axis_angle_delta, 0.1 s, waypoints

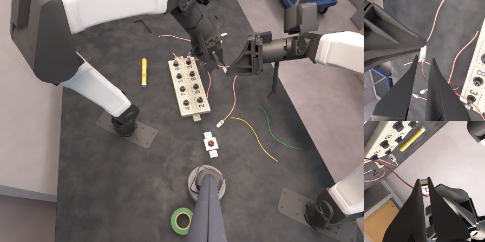R 312 63 124, -28 89 -35, -90 -12 42, 10. L 298 96 154, 32 -48 -82, -37 73 -57, 17. Camera -105 25 593, 40 19 -90, 43 -90 0

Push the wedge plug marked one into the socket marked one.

right gripper: 0.0
left position: 0.5 0.0 0.1
